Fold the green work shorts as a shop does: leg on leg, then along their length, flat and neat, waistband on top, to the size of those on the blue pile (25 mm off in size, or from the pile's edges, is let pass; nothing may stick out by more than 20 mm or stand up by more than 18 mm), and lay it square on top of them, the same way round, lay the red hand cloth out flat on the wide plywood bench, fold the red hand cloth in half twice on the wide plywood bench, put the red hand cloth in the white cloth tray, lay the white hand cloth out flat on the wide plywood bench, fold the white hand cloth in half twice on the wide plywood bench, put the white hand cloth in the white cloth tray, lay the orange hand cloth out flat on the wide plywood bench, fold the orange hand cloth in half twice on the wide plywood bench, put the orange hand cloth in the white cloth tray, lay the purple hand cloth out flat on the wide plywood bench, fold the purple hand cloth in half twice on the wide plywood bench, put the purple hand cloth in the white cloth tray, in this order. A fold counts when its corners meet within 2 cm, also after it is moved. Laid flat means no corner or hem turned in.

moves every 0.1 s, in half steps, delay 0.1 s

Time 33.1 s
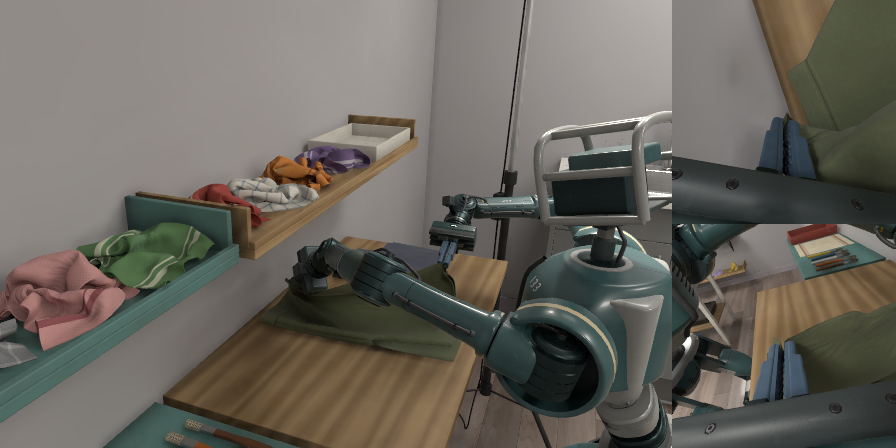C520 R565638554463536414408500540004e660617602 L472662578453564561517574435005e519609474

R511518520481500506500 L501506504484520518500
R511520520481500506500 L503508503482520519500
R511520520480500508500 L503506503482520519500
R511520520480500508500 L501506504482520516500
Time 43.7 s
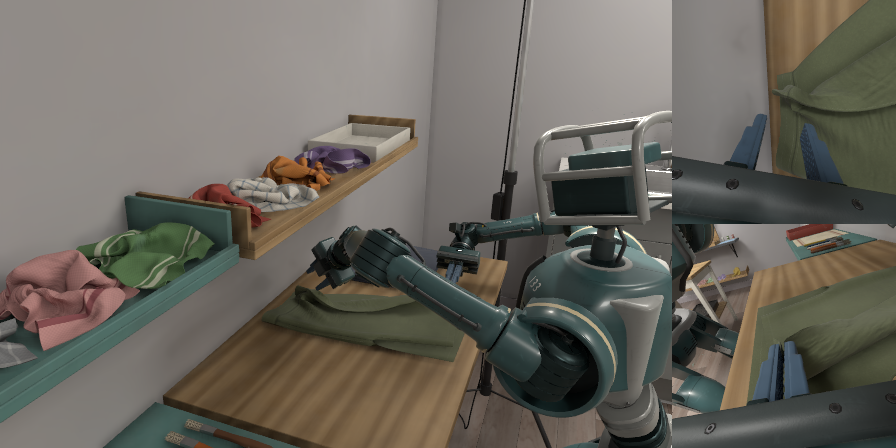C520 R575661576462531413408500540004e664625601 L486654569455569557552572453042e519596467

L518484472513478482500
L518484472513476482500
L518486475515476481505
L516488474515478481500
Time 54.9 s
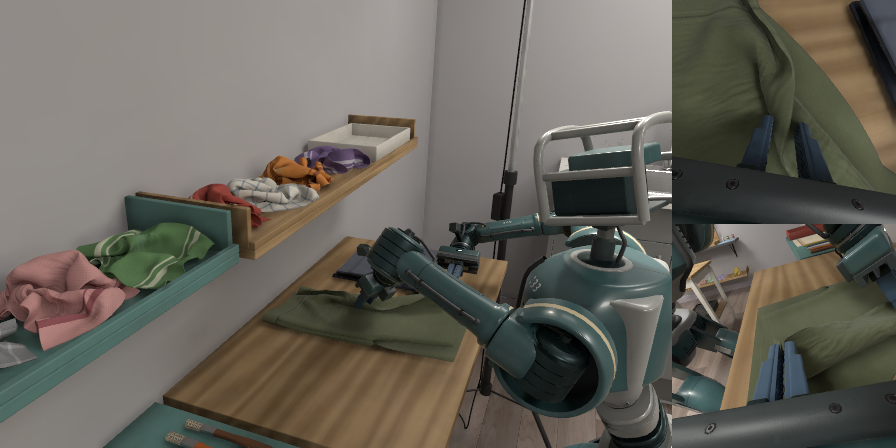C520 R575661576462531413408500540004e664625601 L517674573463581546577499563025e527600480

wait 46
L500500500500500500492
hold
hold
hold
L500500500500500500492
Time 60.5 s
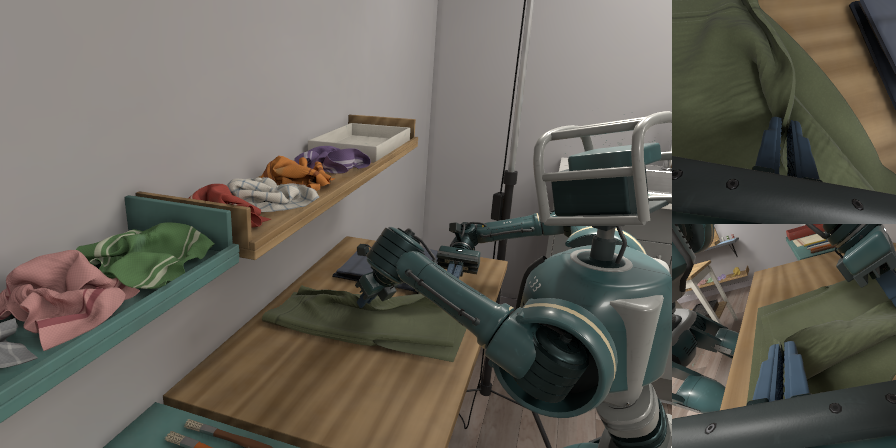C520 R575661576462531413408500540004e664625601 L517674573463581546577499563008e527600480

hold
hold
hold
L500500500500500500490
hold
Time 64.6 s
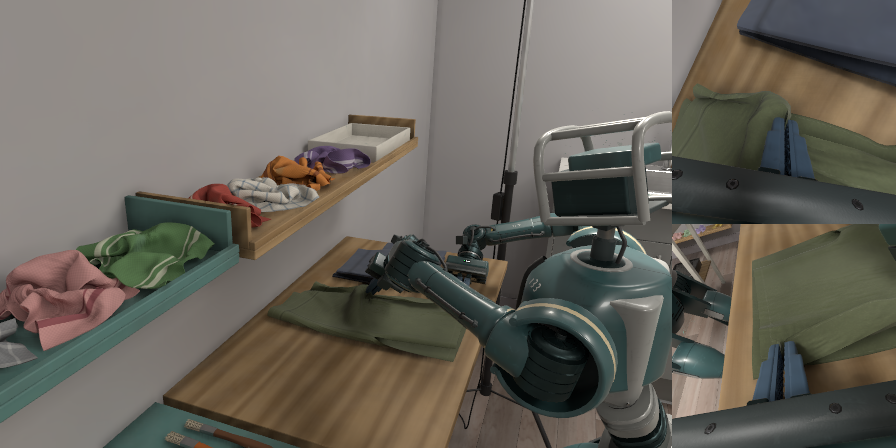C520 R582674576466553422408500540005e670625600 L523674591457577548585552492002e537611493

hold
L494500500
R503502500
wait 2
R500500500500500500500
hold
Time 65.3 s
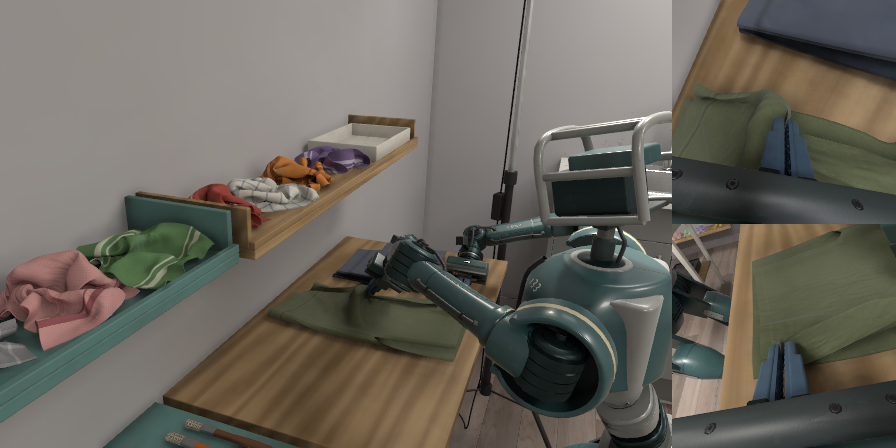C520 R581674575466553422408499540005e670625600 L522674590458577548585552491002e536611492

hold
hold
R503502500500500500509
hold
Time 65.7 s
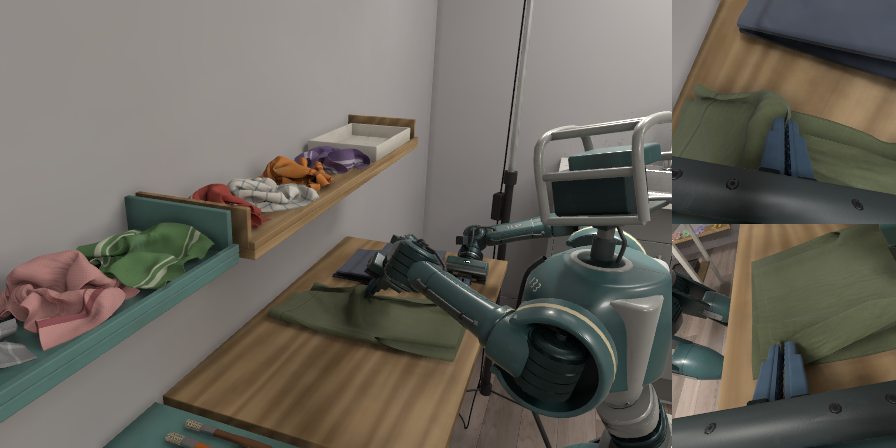C520 R581674575465553423409499540005e670625600 L522674590457577548585552491002e536611492

R501500499499498499510 L496500501501500501510
R501500499499498499506 L496500501501500501506
R500502500
R501502499500498500500
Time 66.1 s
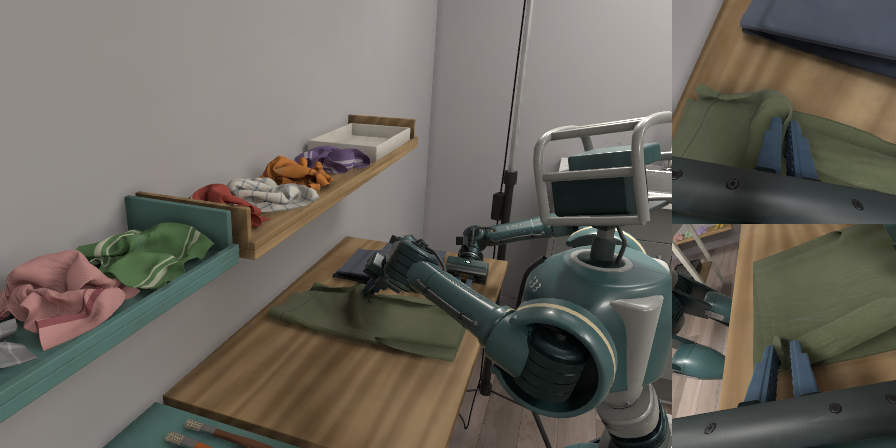C520 R582674575466553422408500540012e670625600 L521674590457576548584553492007e536611492

R501500499501498499509 L503500500500500500506
R500500500
R500500500500500500500
hold
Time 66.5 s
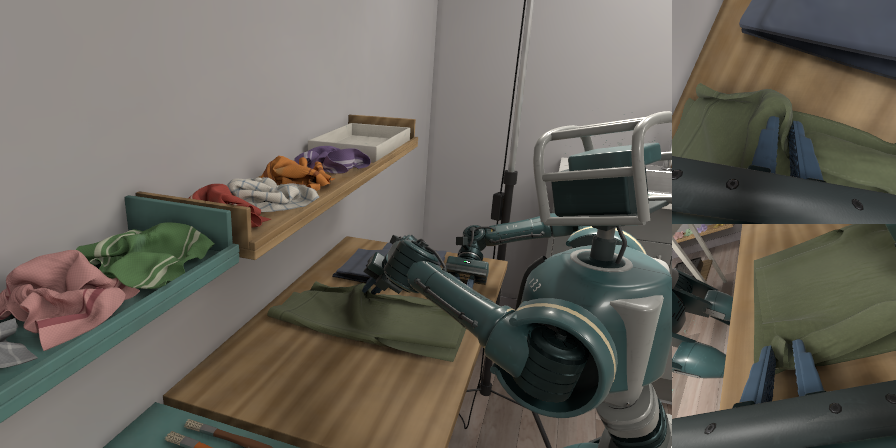C520 R582674575467553422408500539021e670625600 L522674590457576548584553492013e536611492

R500500503500500500510 L500500500500500500506
L500498500
R500500500500500500510 L500498500500500500505
R500500500
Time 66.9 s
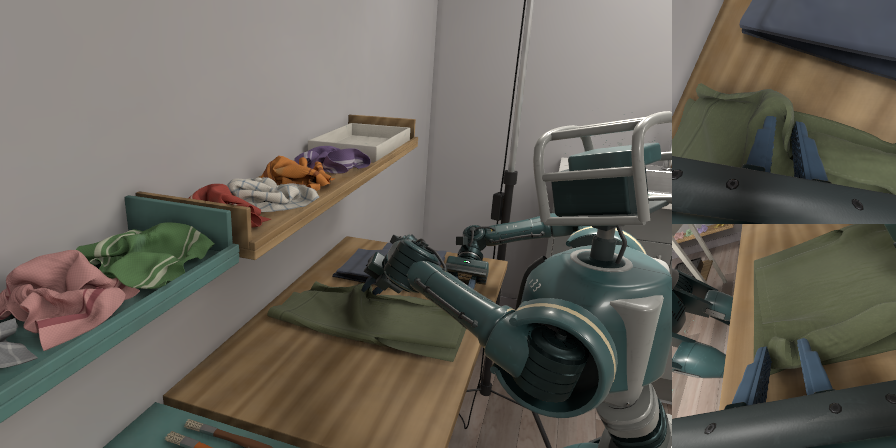C520 R582674575467553422408500539035e670625600 L522673590457576548584553492023e536611492

R501500501500500500506 L500498500500500500504
R503498506 L501494499
R505496511500500500506 L506488497500500500503
R507492516 L506482497
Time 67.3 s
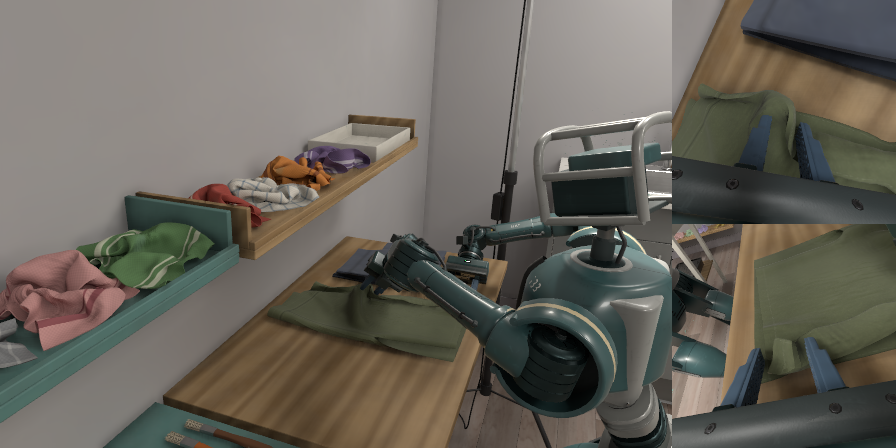C520 R582674576467553422408500539049e670625600 L522672590457576548584553492031e536610492

R508488520500500500504 L507480496500500500503
R508486523500502500500 L506478495501498499500
R506486524501504499500 L502476496504494493500
R506484527503506497500 L496474490510488488500
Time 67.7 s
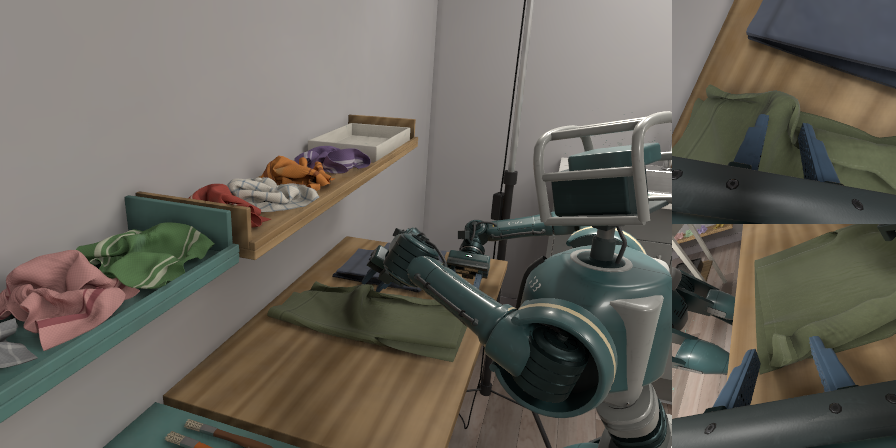C520 R584671581466553422408500540055e671624599 L523668589457576548585552493034e536607491

R503482530506508497500 L491474481515482484505
R502478531506508497500 L483472470516480482500
R499472534503510497500 L479472460518482481500
R496470539504510496500 L472470450518482481500
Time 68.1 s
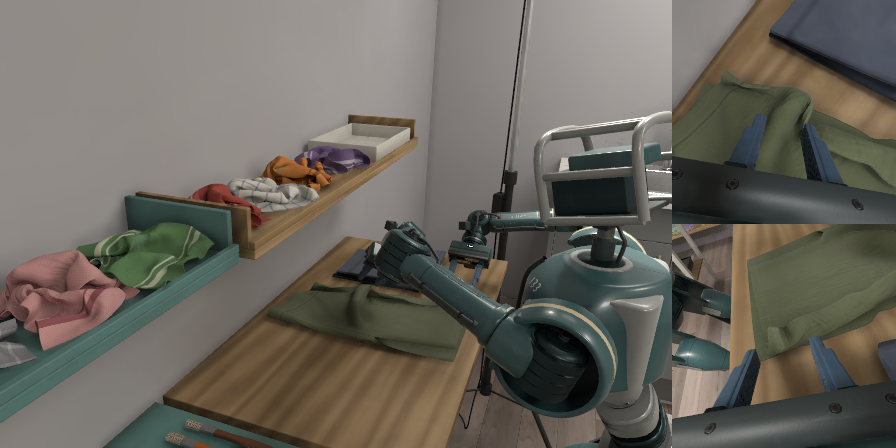C520 R585666587463556426411500545055e673624599 L521662584460576552591541510039e531603485

R494468544506508497500 L467468441515480481504
R493466545506508497500 L464468438515482481500
R494466544504510496500 L461466435516482482500
R493472534 L466474447512486486500e472482438
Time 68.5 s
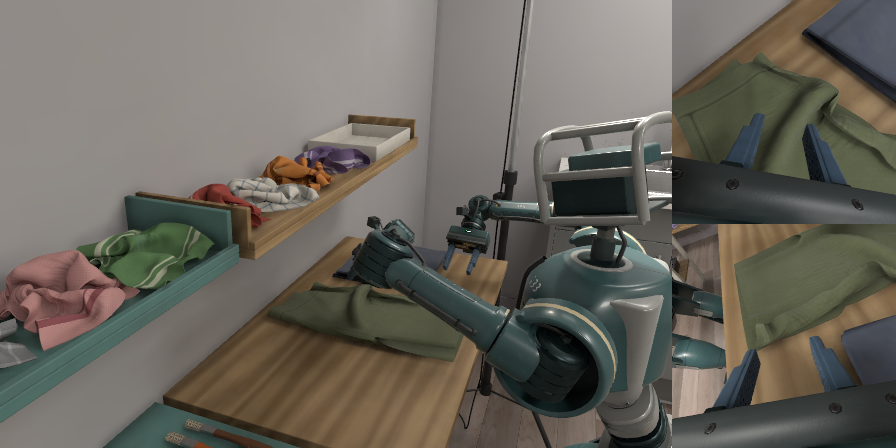C520 R584659597459560431414501552055e672622599 L513654571463574556593525528043e520598470

R495482521503504500500 L479484465506492492500
R498492513 L489494483502496496500
hold
hold
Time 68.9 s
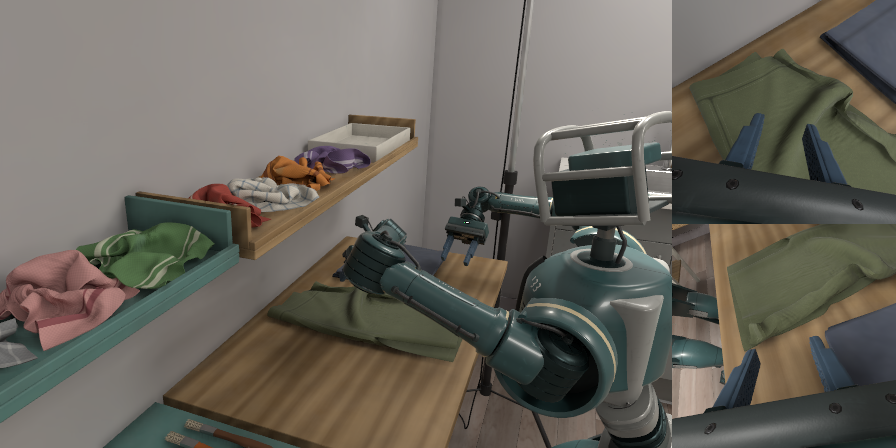C520 R583656602457561434416500554055e670621599 L509651564464574557592518534043e516596460

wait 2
R500500497 L499500499 B500499500
R497500494 L496500496 B501497500
R496500493 L496500493 B501496500
R496502490 L496500490 B501494500
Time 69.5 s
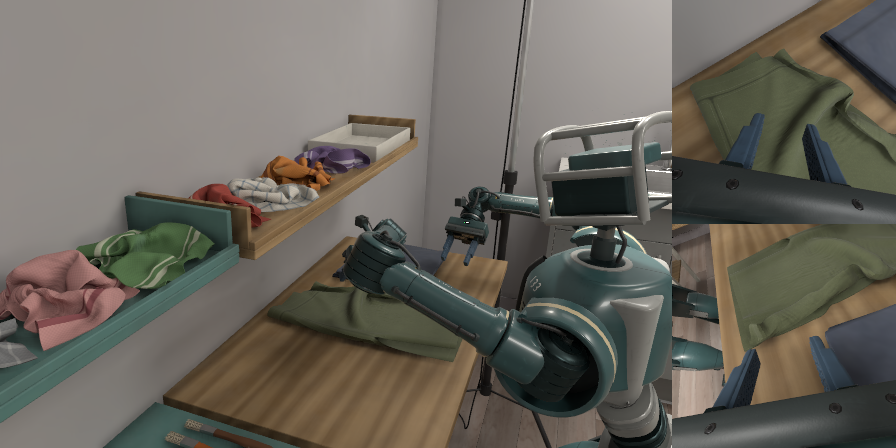C520 R583656601457561434416500554055e671621600 L509651564464574557592518534043e516596460

R495500486 L495500486 B501493500
R493500484 L493500484 B501492500
R492500483 L492500483 B502490500
R492500480 L492500480 B502489500
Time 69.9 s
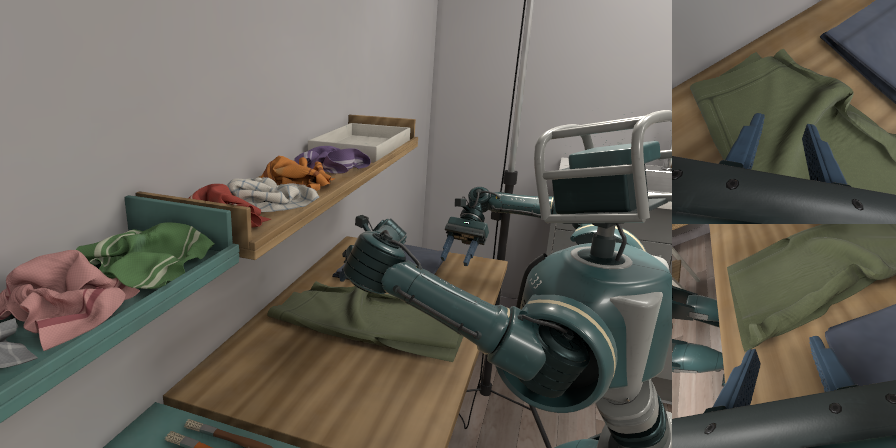C520 R583656601457561434416500554055e672621603 L509651564464574557592518534043e516595460

R492500480 L491500478 B502488500
R489500477 L488500476 B503487500
R490500474 L490500474 B503486500
R490500474 L488502476 B503486500
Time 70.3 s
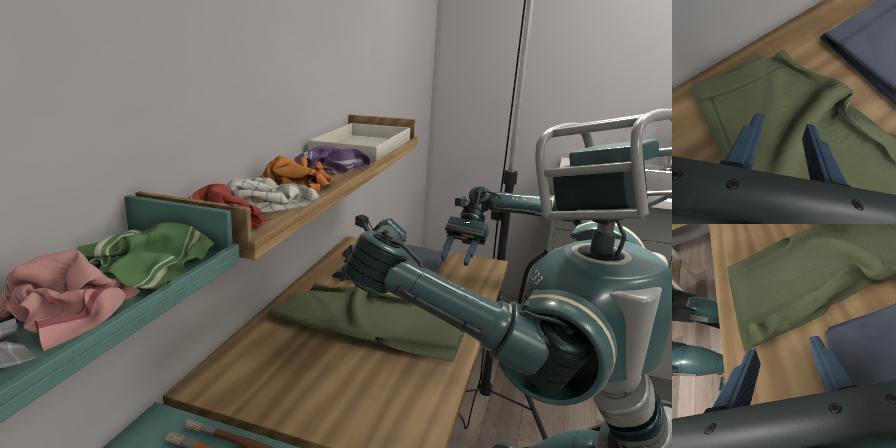C520 R583656602457561434416500554055e674621608 L509651564464574557592518534043e516595460

R490500474 L488500473 B503485500
R487500471 L487500471 B503484500
R488500470 L488500473 B503484500
R488500473 L490500471 B503485500
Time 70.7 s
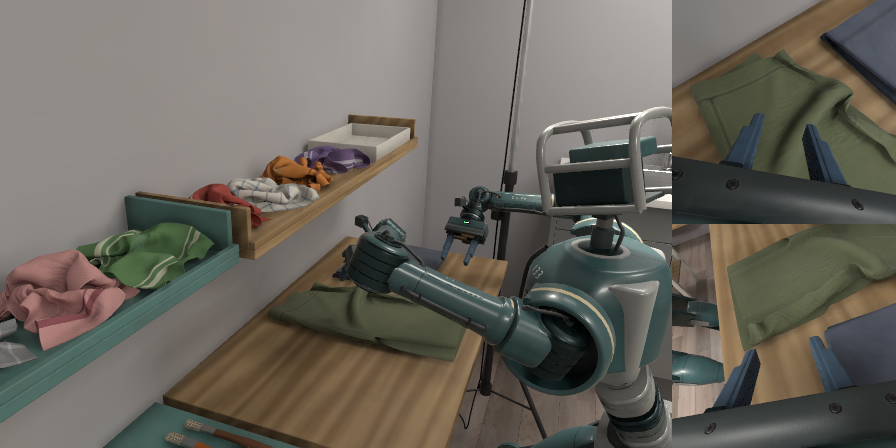C520 R583656602457562434416500554055e677621614 L509651564464574557592518534043e517596460

R487500471 L487500468e498494472 B503484500
R488500470e494492500 L487500471 B503484500
R490500471 L488498473 B503484500
R488498473 L488500473 B502485500
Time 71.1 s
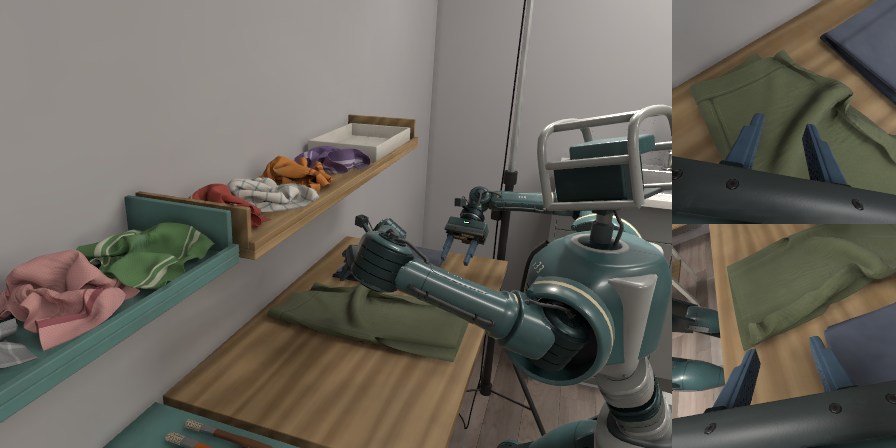C520 R583656602457561434416500554055e679621621 L509651564464574557592518534043e519595460

R488500473 L490500474 B502486501
R491500476 L491500476 B503487501
R489500477 L489500477 B503487500
R489500480 L489500480 B502488500
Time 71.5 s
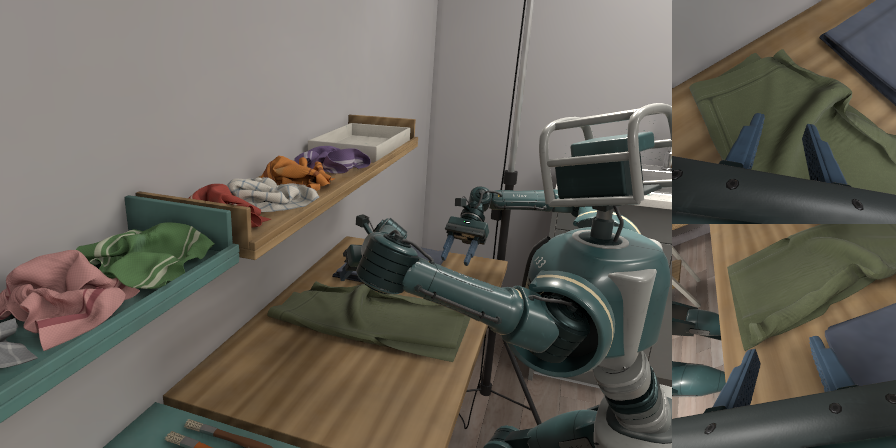C520 R583656602458561434416500554055e680620627 L510651564464574557592518534043e521596460

R494500481 L492500480 B502489500
R494500481 L494500481 B502491500
R492500486 L492500486500498500500 B502492500
R495500489 L493500487 B501493500
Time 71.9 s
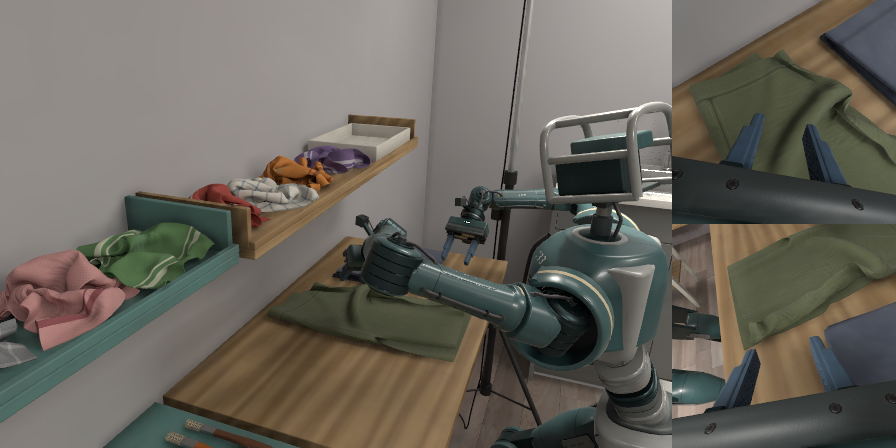C520 R583656602457561434416500554055e681620632 L510651564464574557592518534043e523597460

R496500490 L496500490 B501494500
R497500491 L499500493 B501496500
L499500496 B500497500
R499500499
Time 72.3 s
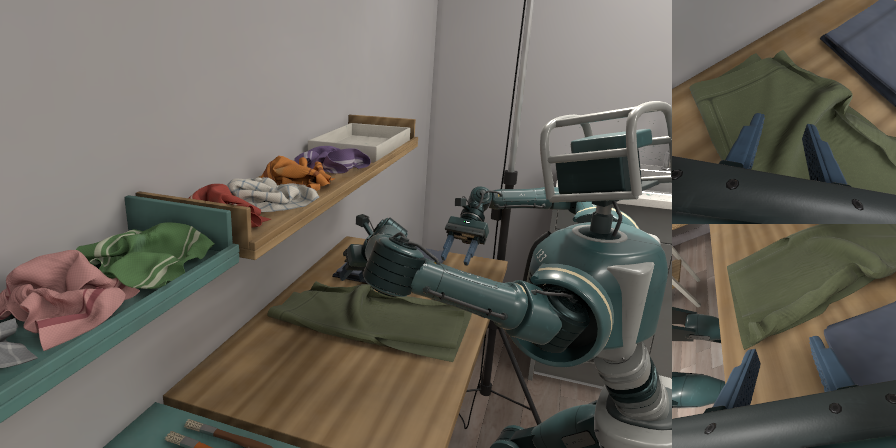C520 R583656602457561434416500554055e681620635 L510651565464574557592518535043e524597460

hold
hold
hold
hold
R500500500501504499500 L499500501
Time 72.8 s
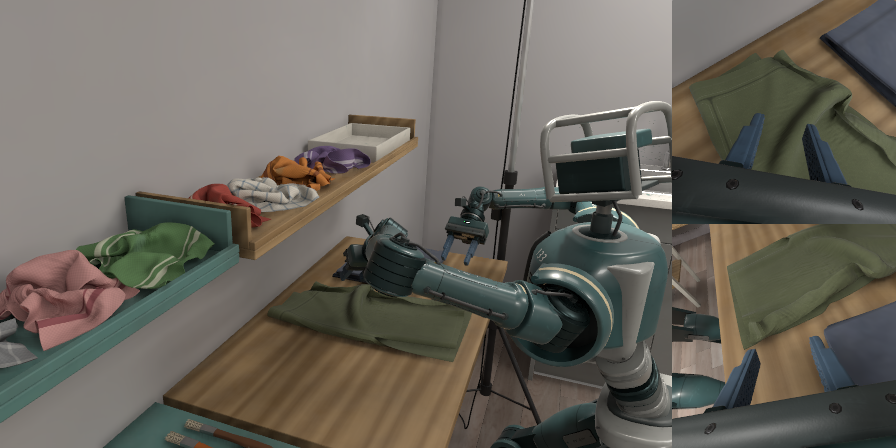C520 R583656602457561434416500554055e681620635 L510651565464574557592518535043e524597460

R497500500503508494500 L497500503501498499500
R497502500506514489500 L496500504504496499500
R496502498510522485500 L491500505504494499500
R494502497512526483500 L490500507504492499500
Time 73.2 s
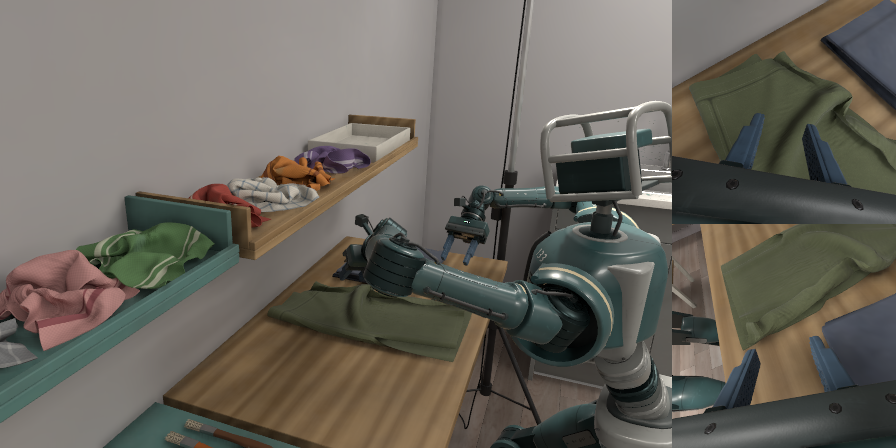C520 R583656602456565438419503559055e682619635 L509651565463573557591517537043e524597460

R496502496512526481497 L488502508504492499500
R495502494512524481500 L490502510504494499500
R493502493510526482500 L488502511504494499500
R495504491510526482500 L488504511504492499500
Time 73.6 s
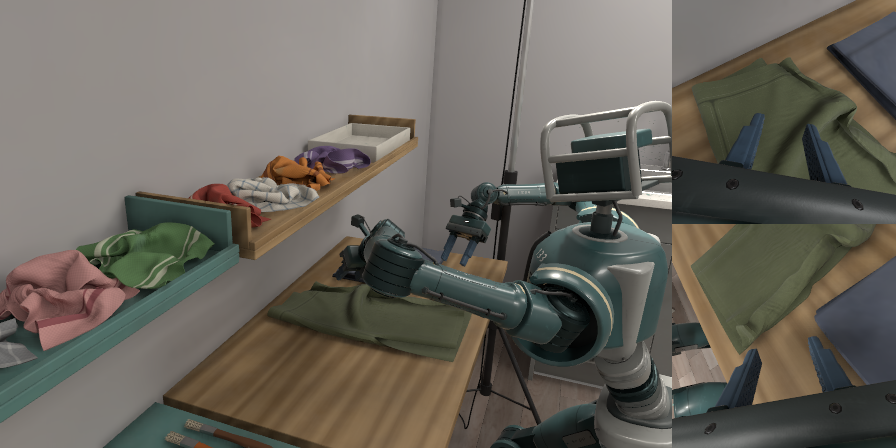C520 R582656602456576453433507574052e680617635 L507651567461572558590515542043e524598462

R495504491512526481500 L487504512504492499497
R493502490512526481500 L485504511506492497500
R493502487512526481500 L485504511506494497500
R493502487510526482500 L487504512506494500500
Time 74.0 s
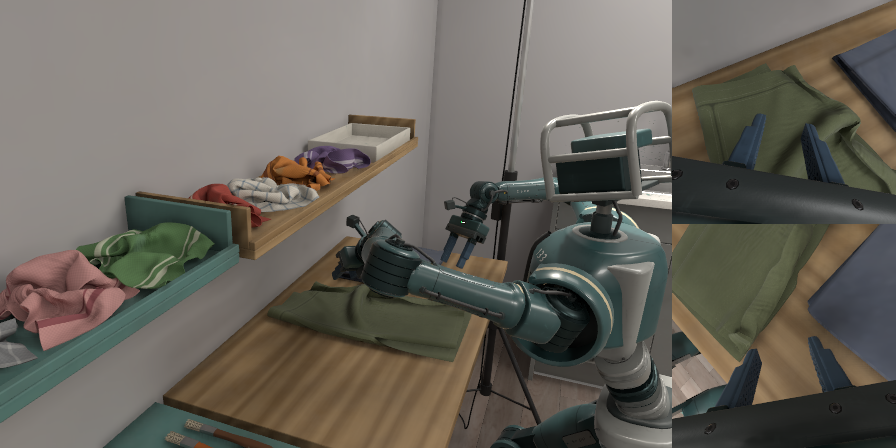C520 R580657600459586469450508586052e675612636 L504652569459570558587512548040e523600464

R493502487510526482500e456462497 L485504514506492500500
R495502486512526481500 L485506514504492499500
R493502484512526481497 L485506514504492499500
R493504484510526482500 L484504515504494499500
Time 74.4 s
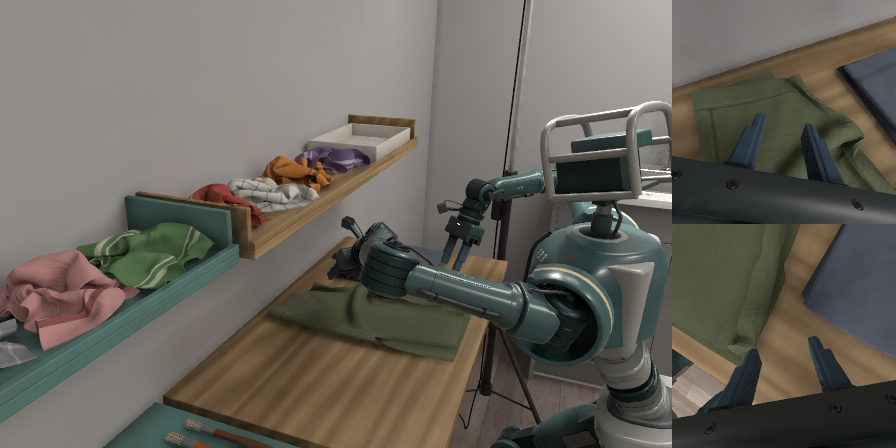C520 R579657597468593484469505595052e665605635 L501653572456568558584509553040e523601467

R493502484510526482497 L484504515504494499497
R492502483515524484500 L484506515506494497500e499504517
R492502483519522485500 L484506515504494499500e501500516
R492504480522522488500 L484508518504494502500
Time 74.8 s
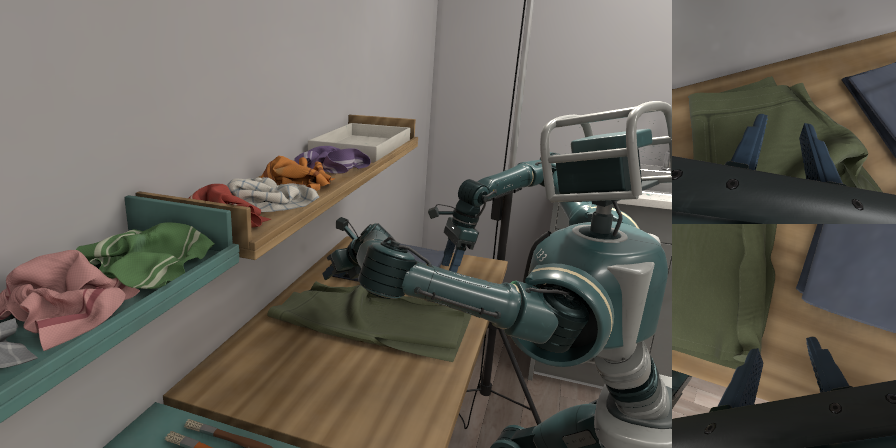C520 R577658593479598499489498599049e652597633 L497654576454567558582506557037e522603470

R491504478523522489496 L482508519506494500500
R489506477524520488500 L482508519504494499500
R490508474524520488500 L480510519504494499500
R488510473523520489500 L479510522506494500497
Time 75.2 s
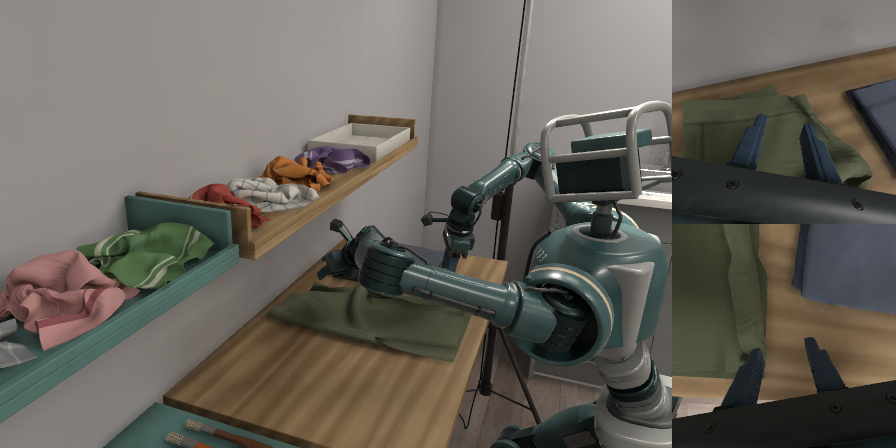C520 R575659589490598519504481598045e637589625 L493656580451565558579504561037e522605475

R487510471523522489497 L481510523504494502500
R487510468524522488500 L479512522503496500500
R488510467523520487500 L478512523504496499500
R488510467522518488500 L479512525506494500500
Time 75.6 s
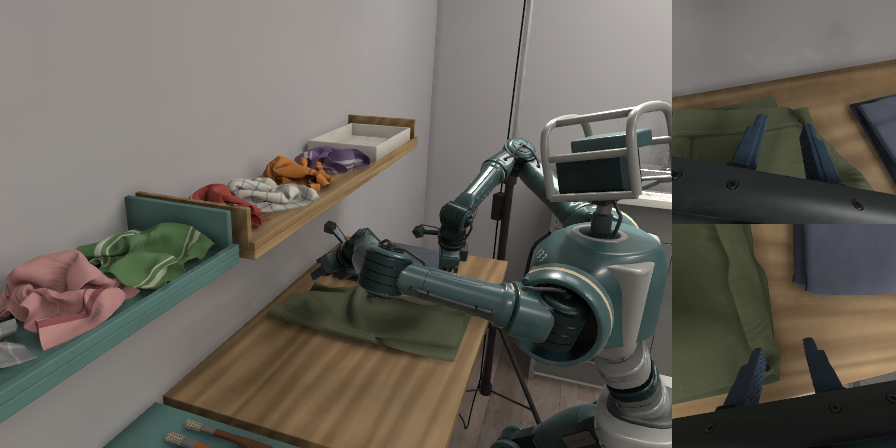C520 R572661582503592538518462591042e619584612 L489659585449563558576502565037e522608480

R488510470520518489500 L481510523504494502500
R491508476516514493500 L485510516503496500500
R495504486510508496497 L490506510
R499502493504504499497 L497502506
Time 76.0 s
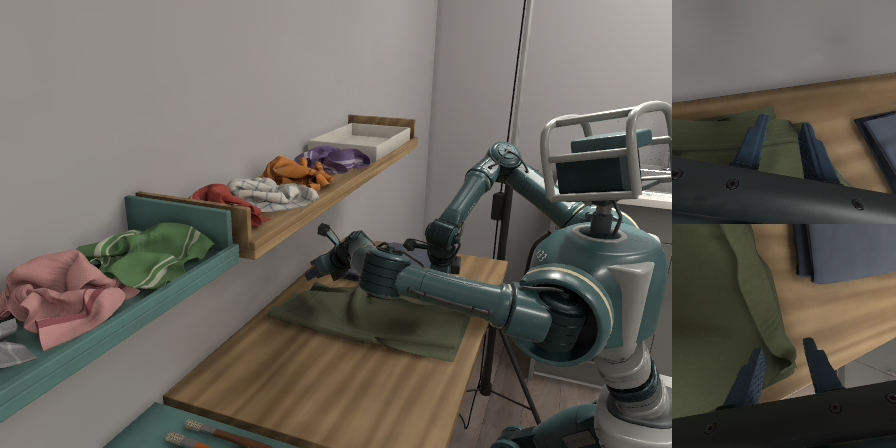C520 R570663576515585550526447581042e606585599 L484661589447562558574500567034e523611485

hold
R500500500500500500500
hold
hold
hold
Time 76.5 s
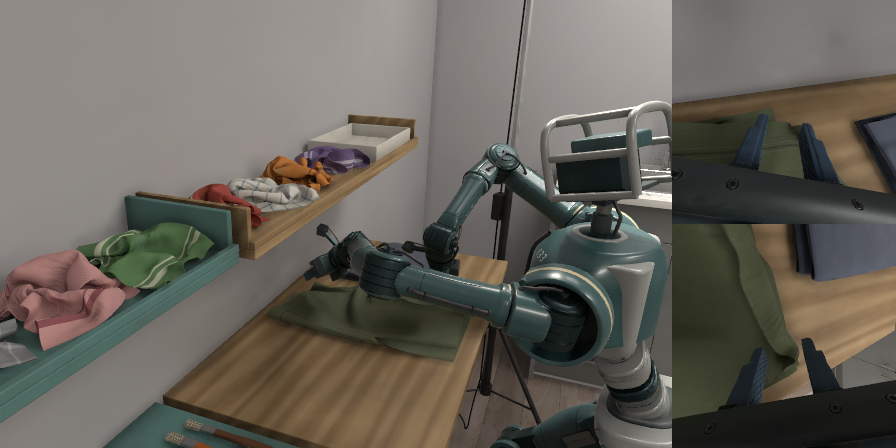C520 R570663575517584552527445579039e605585597 L484661590447562558574500567034e523612486

R497502500 L501500504
R497504500 L504500513500498500500
R494508500 L506502524499498499500e509498530
R494512500 L506502533499498499503e513496537
R494516500 L507504534499496499500
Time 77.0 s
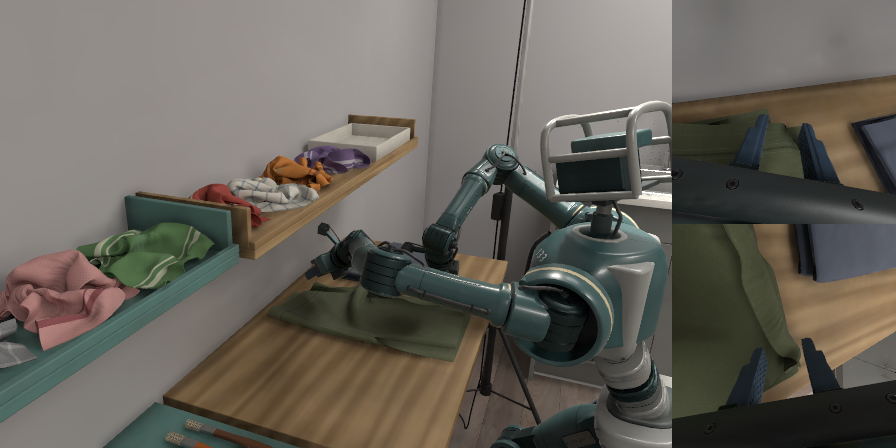C520 R569664575517584552527445579039e604586597 L485662593447562557573500568034e524612489

R494518500 L506506530497496497500
R497518500 L505506523
R497518500 L502506517499498499500
R499522501 L501510513
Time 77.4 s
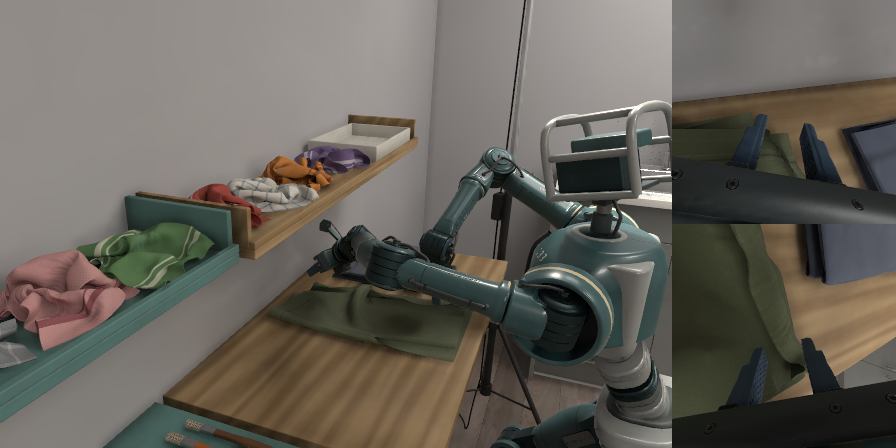C520 R568668575517584552527445579039e602588597 L486663600446564555572500570037e527613497

R500524503 L501514510
R503520503 L500516506
R503514506 L498514504
R503508509 L500510503
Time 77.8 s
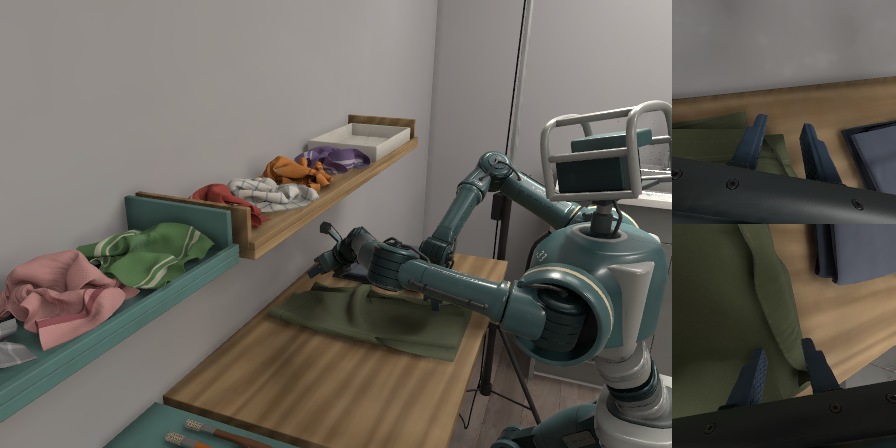C520 R568672576517584552527445579039e601590597 L486665602446564555571500570037e528615499

R505504511e507494504 L499508501
R508502514 L499506501
R506500519 L500506500
R506498521 L500504500
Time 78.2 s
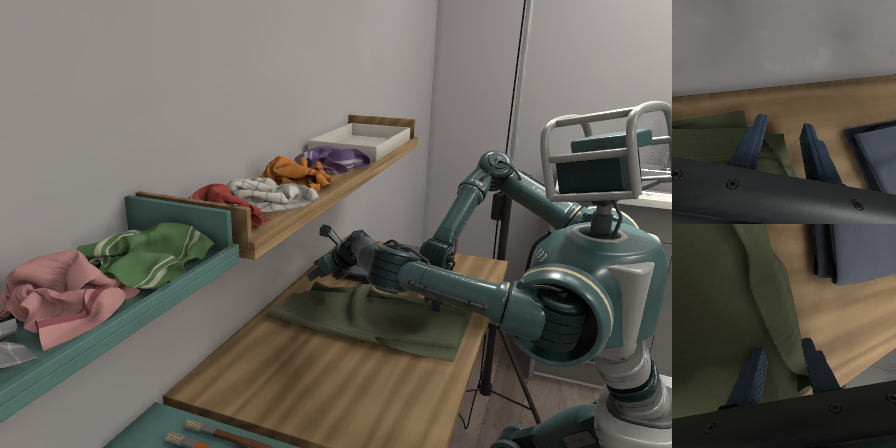C520 R569674578517584552527446580039e602590598 L486667602446564555571500570037e528616500

R509500522 L500504500
R508500517
R504500513
R501500507
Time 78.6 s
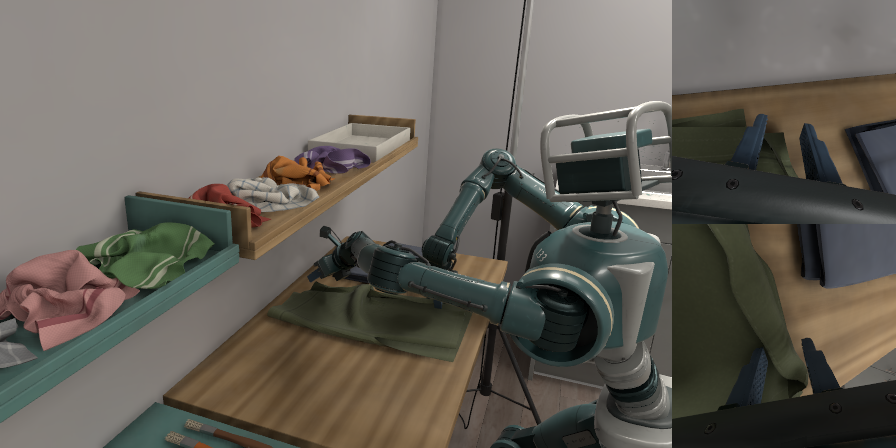C520 R571674582517584552527446580039e605589601 L486668602446564555571500570037e528616500

hold
hold
L500504500
L500510500
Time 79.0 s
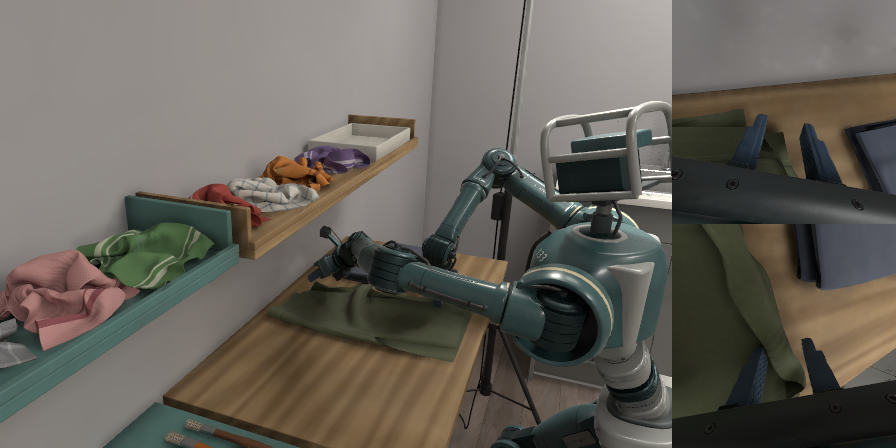C520 R571674583517584552527446580039e605589602 L486668602446564555571500570037e528616500

R501502501 L500518500
L501522501
R500502503 L501522501
R500500503 L500520500
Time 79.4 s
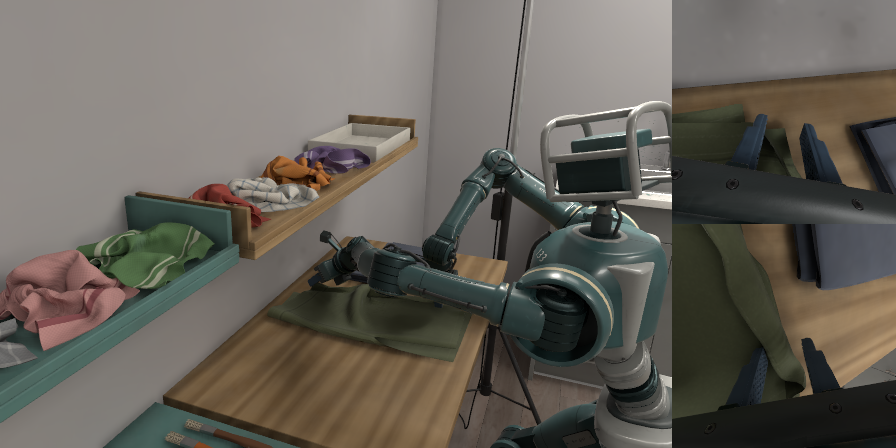C520 R571674583517584552527446580039e605589602 L486672602446564555571500570037e528618501

R501500501 L500518500
R501500501 L500514500
L500508500
hold
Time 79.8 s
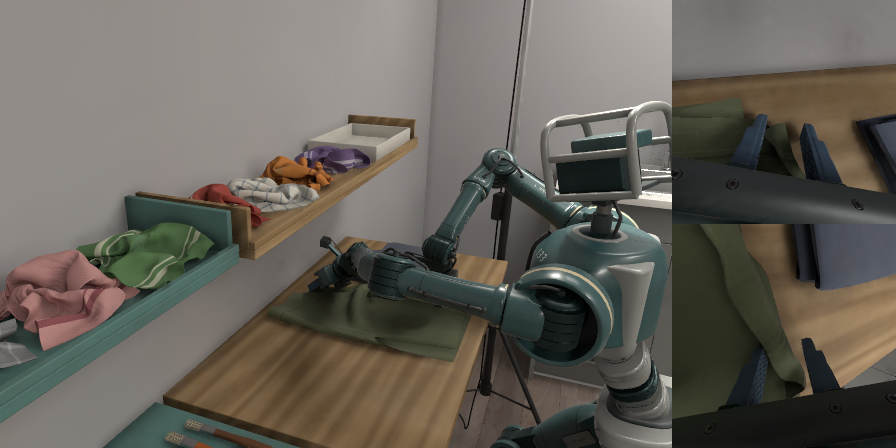C520 R571674584517584552527446580039e605589602 L486675602446564555571500570037e528620501

hold
R500502500500500500496 L500502500500500500497
hold
R500502500500500500490 L500502500499500499495
R499502499 L499502499
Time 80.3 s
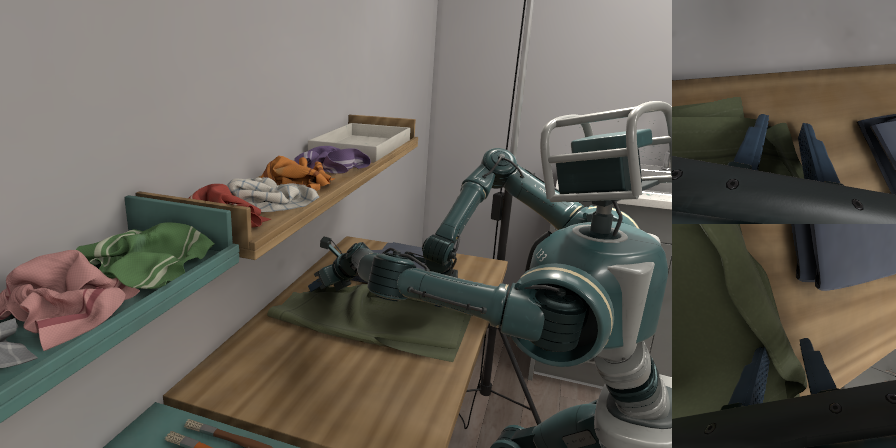C520 R571674584517584552527446580035e605589602 L486676602446564555571500570034e528621501

R499502496500500500495 L497500497500500500495
R499504496 L496500496
R499504496500500500494 L496500496500500500494
R497504494 L495500494
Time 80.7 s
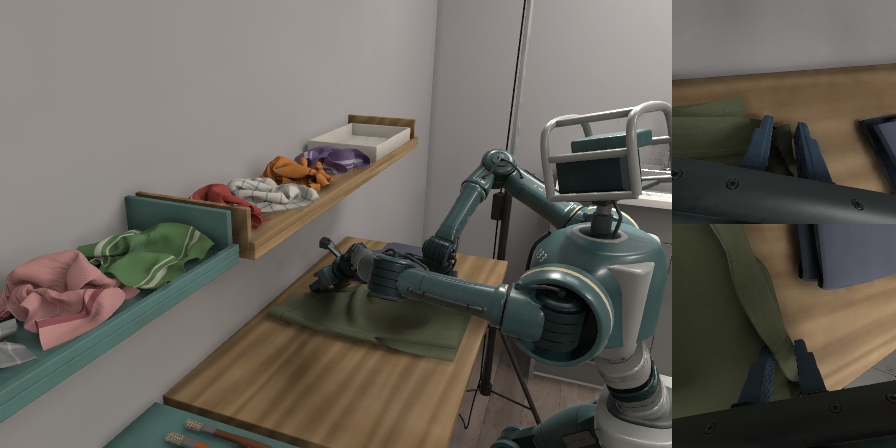C520 R571675583517584552527446580024e605590602 L486676602446564555571500570024e528621501

R497504491500500500495 L495500494500500500494
R499504493 L493500496
R497504494500500500496 L494500497500500500496
R497504494 L495500494
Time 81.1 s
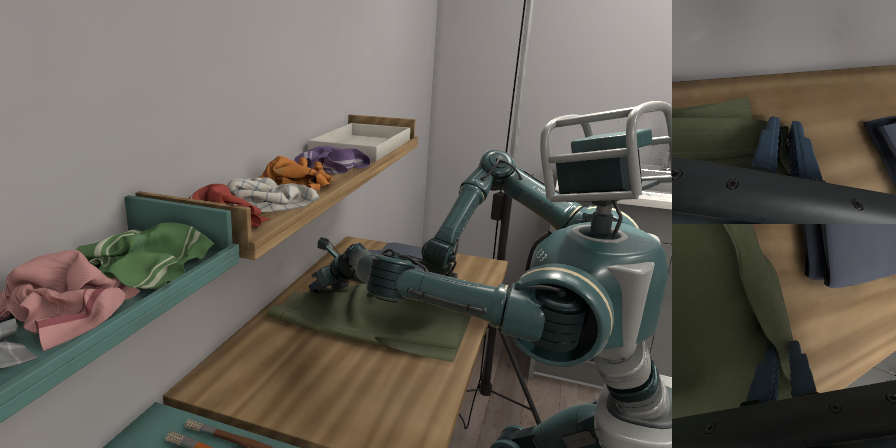C520 R571675582517584552527446580013e604590601 L484676601446564554571500570012e527621500

R499504496500500500495 L496502496500500500495
R499502496 L497500497
L497500497
hold
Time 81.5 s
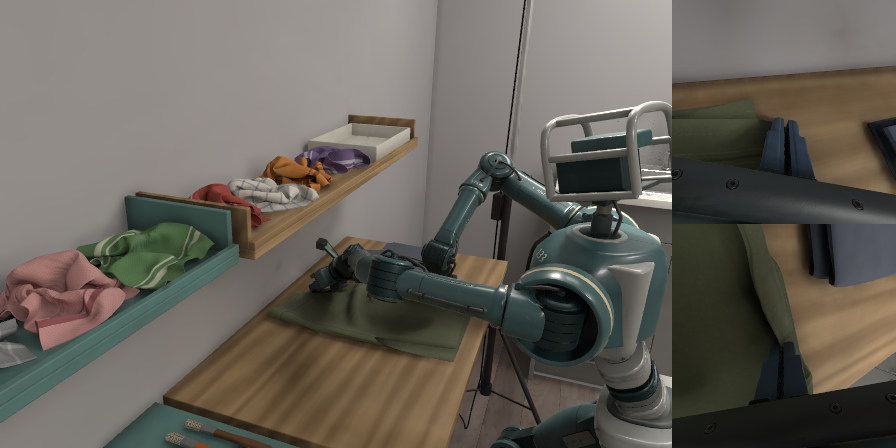C520 R570676581517584552527445579003e603591600 L484676600446564554571500570003e527621499

hold
R500502500
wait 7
R500498500496502501500 L500498500
R500492500490502504500 L499494501499502501500
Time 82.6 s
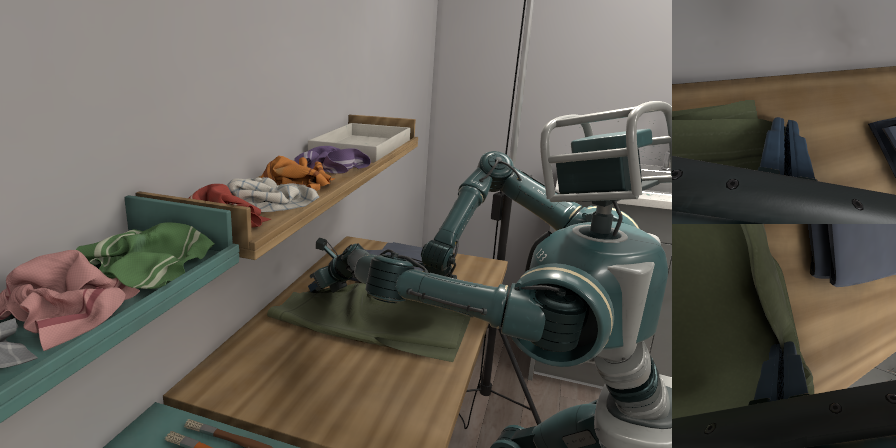C520 R570676581517584552527445579003e603591600 L483676600446564554571500570003e527621499

R499482499481504506500 L496486498498504504500
R499472499476506509500 L494480497497506506500
R497466497471508510500 L492478494497508506500
R499464496470508512500 L492476491498508504500e496478487
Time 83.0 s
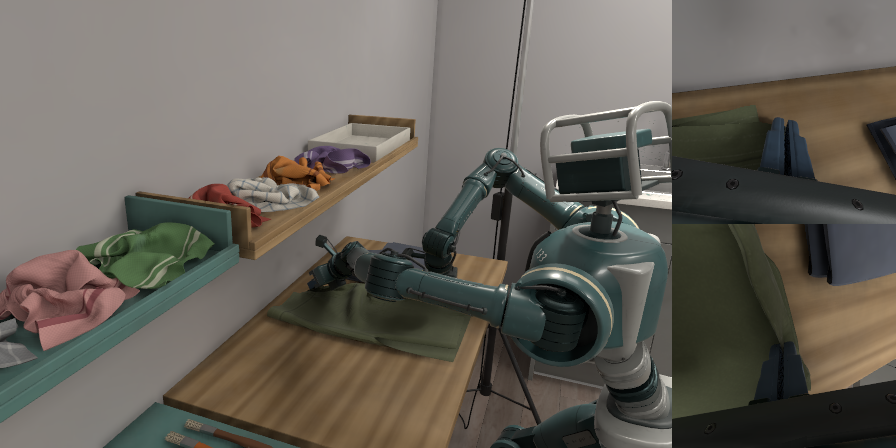C520 R570672580514591540531457585003e608589606 L483673599446564555573503568003e527619498

R497462494470506512500 L489476488498508504500
R496460493471506510500 L488476487498508504500
R492458486476504509500 L484478482500506503500
R488454478477500511500 L479476478501506501500
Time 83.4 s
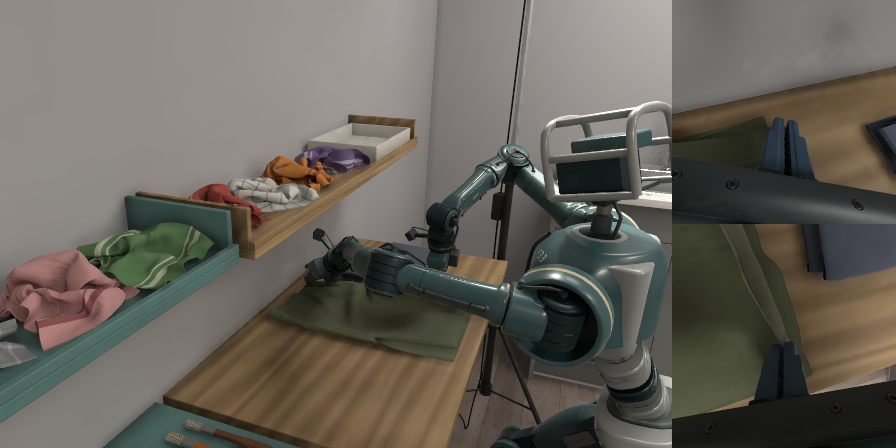C520 R569664579508598518539480590003e619589616 L480668597447563557577506564003e525615494

R485452470477500511500 L477474472501506501500
R484452466476500509500 L477476470501506501500
R483454464477500508500e511492503 L476476468501504501500
R481454463478500509500 L474476467503504503500
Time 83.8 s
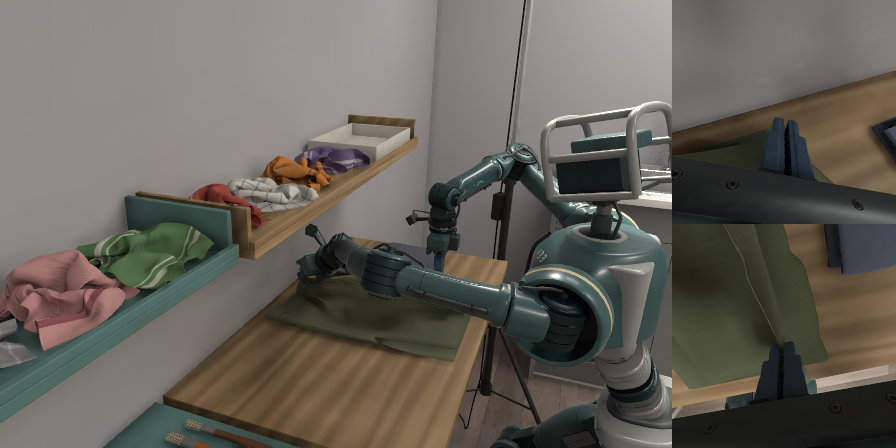C520 R566653573500600500540500592003e624589619 L475662591449562560580507560003e523613487

R483454461483500508500 L477478467504504502500
R483456464489500505500 L478480468503504500500
R484458466491500503500 L481478471503502500500
R484460466 L481476471504502499500
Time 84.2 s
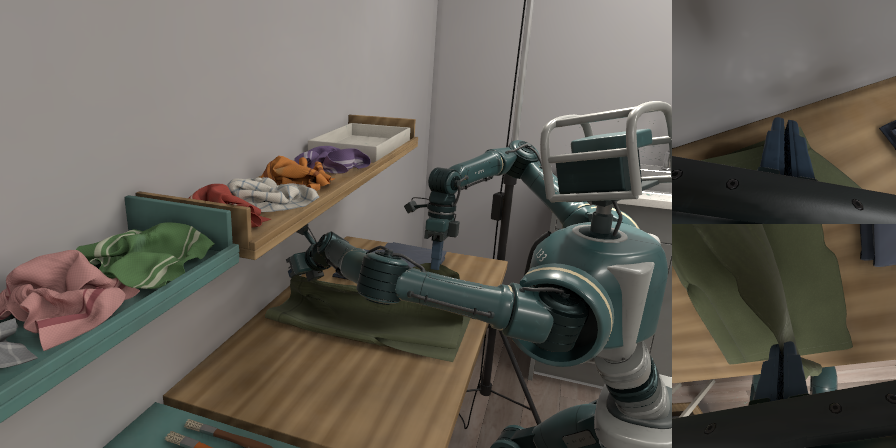C520 R562643564494599487539514591003e624587618 L470657584451560563581506558003e522611479

R484460466496500501500 L481476471504502499500
R484460463497500503500 L481478468506502500500
R484462463497500503500 L483480470506502500500
R483464461496500501500 L483480470504502499500
